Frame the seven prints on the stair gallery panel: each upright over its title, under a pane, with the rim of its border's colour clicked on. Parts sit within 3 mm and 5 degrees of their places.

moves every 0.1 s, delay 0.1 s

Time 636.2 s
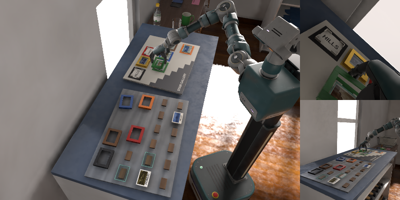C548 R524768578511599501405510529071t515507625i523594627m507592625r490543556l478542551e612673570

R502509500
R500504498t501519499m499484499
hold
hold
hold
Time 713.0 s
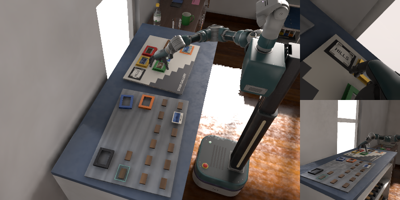C548 R519765555500600500404500528096t515490624i524603625m506603625r490540566l479539559e607730597

R484500445500499500500
R485500445500498500500e467502466
R485499445e468499464
R484499445500499500500e470499461
R484500445500499500500
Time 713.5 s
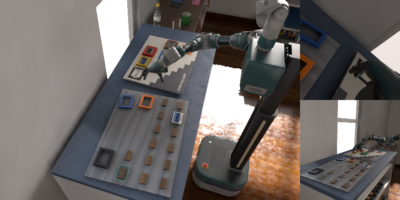C548 R510765526501600500403500526096t515490624i524603625m506603625r490540566l479539559e589731577

R485501446
R486502448500499501500
R488507456500498501500
R491511467
R496513482
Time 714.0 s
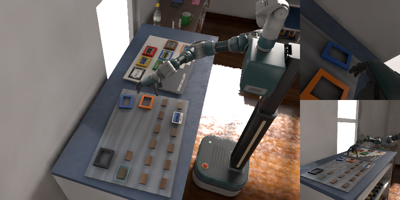C548 R502767500500600500403500524096t515490624i524603625m506603625r490540566l479539559e579731556

R499511494e499501495
R501507500
hold
hold
hold
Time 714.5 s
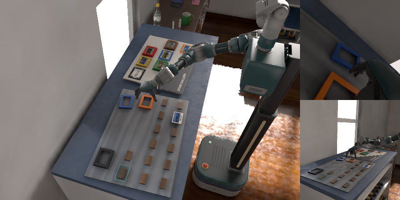C548 R501771497500600500403500523096t515490624i524603625m506603625r490540566l479539559e579732555

hold
hold
R501500500
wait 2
R501500499
hold
R501501499t500504500i500496500m500497500
R501504499t500507500i500493500m500495500
R501508499t500506500i500494500m500495500
R500510500t500506500i500494500m500495500
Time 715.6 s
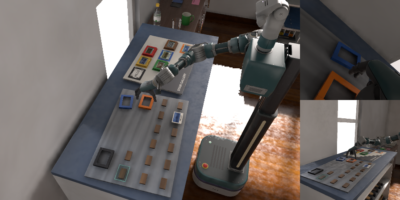C548 R502772497500600500403500523087t515496624i524597625m506599625r490540566l479539559e579733555

R500511500t500507500i500494500m500495500
R501509499t500507500i500494500m500495500
R501506499t500506500i500494500m500495500
Rt500500501i500499500m500495500
Rm500495500
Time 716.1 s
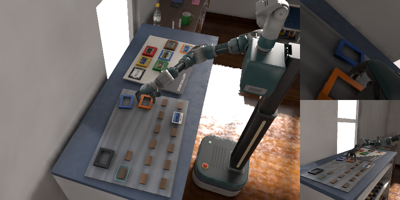C548 R501776497500600500403500523073t515502624i524590625m506592625r490540566l479539559e580734555

Rt500503500i500498500m501500500
Rt501513500i500494501m500498500r500500499
Rt501521499i500490500m500494499r500500497l500500497
Rt501525498i499487500m500489499l501500497
Rt501524499i499486500r500500497
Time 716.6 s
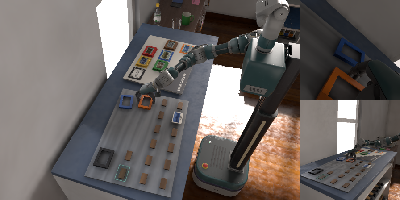C548 R501777497500600500403500523071t515504624i524590625m506590625r490540564l479539558e580735555

Rm500489499r500500497l501501498
Ri499486500l500500498
Rr500500497l500500498
R501499499r500500497l500500498
R501495499
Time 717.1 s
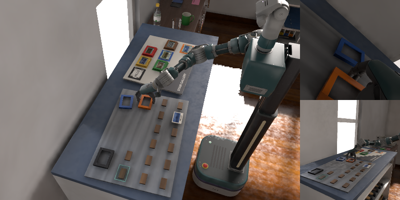C548 R501777497500600500403500523071t515504624i524589625m506590625r491540560l479539554e580735555

R502489500t502524498r499501497l500501498
R504481506
R508476513
R515478526500501499500
R522484538r500502499l500501499e513496537
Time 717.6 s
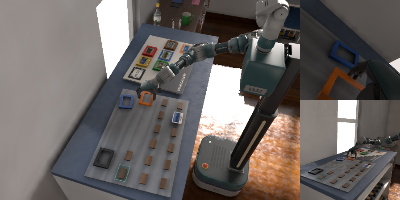C548 R504768501500600500403500524070t515504624i524589625m507590625r490541557l479540552e581732561

R526490545500501498500e519498543
R526495546e523500542
R526499546501501498500e527501540
R526499546e529500538
R526500545500502499500e532499537
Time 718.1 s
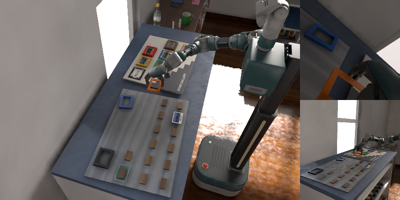C548 R517765526502600501403502526070t515504624i524589625m507590625r490542556l478541551e595732584

R526500545500502498500e534497536
R526499546e536494534
R526500546501501498500e538493532
R526499545e540492530
R526500545500501498500e541489528
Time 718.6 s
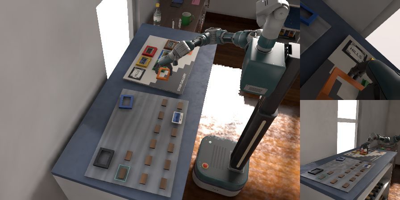C548 R532765551505600501404504528070t515504624i524589625m507590625r490542556l478541551e615729602

R526499546e543486526
R526500546500502499500e544485523
R526499545500502499500e544483520
R526499545501501498500e544482517
R526499545501501498500e543479514
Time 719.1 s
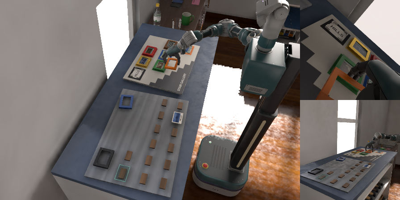C548 R546765577507600501405506530070t515504624i524589625m507590625r490542556l478541551e639721614

R526500546
R526499546500502499500
R526499546
R526499545500501499500
R526499546500501499500
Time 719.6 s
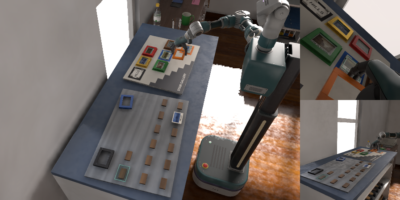C548 R560765602509600501406509532070t515504624i524590625m507590625r490542556l478541551e660708617

R526500545501502499500
R525503543501502499500
R520507535
R515511526
R509512514
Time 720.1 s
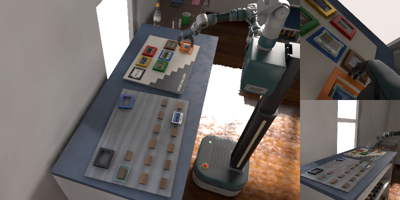C548 R572767624511599501407510535070t515504624i524590625m507590625r490542556l478541551e672699617

R504511504
R501506499
hold
hold
R500499498
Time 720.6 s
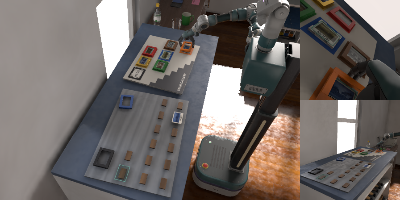C548 R574771627511599501407510535070t515504624i524590625m507590625r490542556l478541551e672699617

hold
R499499498
hold
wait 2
R501501498
R501503497501500499500
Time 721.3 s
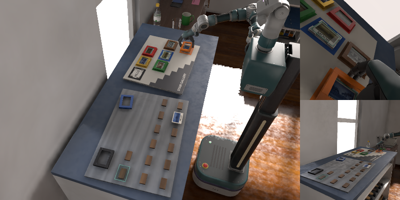C548 R574771627511599501407510535070t515504624i524590625m507590625r490542556l478541551e671700617

R501504497
R501504498
R502502500500500501500
R502501501499500501500
R503500500498500501500
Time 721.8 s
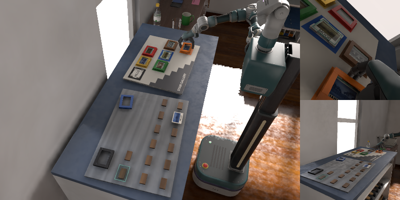C548 R574773627511599501407510535070t515504624i524590625m507590625r490542556l478541551e671700617

R503501499498500501500
R503501499499500503500
R502501499500501505500
R502502499502501506500
R502503498502500507500
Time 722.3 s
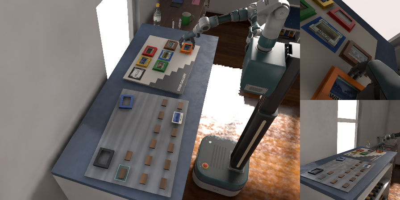C548 R575775627505600500406504535070t515504624i524589625m507590625r490542556l478541551e674698616

R502502498501500505500
R501500498501500502500
hold
hold
Rt502518500i499490500m499492500
R501500499t501506500i500497500m500497500
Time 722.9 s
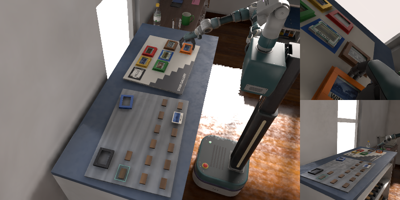C548 R575775627500600502406500535070t515504624i524590625m507590625r490542556l478541551e675696616

Rt500499500i500501500m500501500
R501499498i500501500
R501497498t500499500i500502500m500502500
R500495499t500498500i500502500m500502500
R500492499499499500500t500497500i500503500m500504500
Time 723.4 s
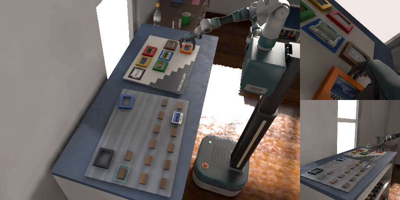C548 R575774627500600502406500535076t516501624i524592625m507593625r490542556l478541551e675696616

R499491499t500497500m500502500
R500493499499499500500t500499500r500499504l501498503
R500497498m500499500l501498505
Ri500499500r500498507l500499504
Rl500500502
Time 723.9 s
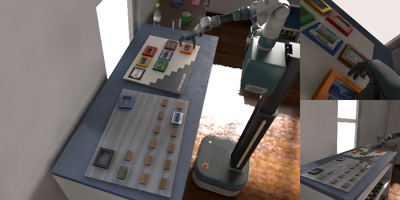C548 R575772627500600500406500533080t515499624i524594625m507594625r490541561l479540555e675696616

Rt500504500i500496500m500497500r500499505l500499504
Rt500510500i500491500m500492500
Rt500513500i500488500m500488500
Rt500505500i500497500m500498500
Rt500511500i499494500m500495500r500501498l501501499
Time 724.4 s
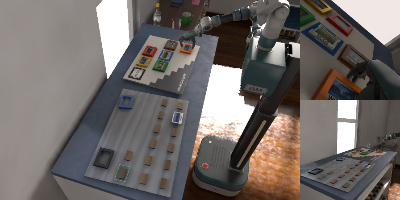C548 R575772627500600500406500533059t516510624i524583625m506585625r490540566l478539559e675696616

Rt499503500i500497500m500496500r500501500l501501501
Rt500506500i500496500m500496500l501500500
Rt500498500i500499500r500499501l500500501
Rm500499500
R501501499i500501500
R501503499
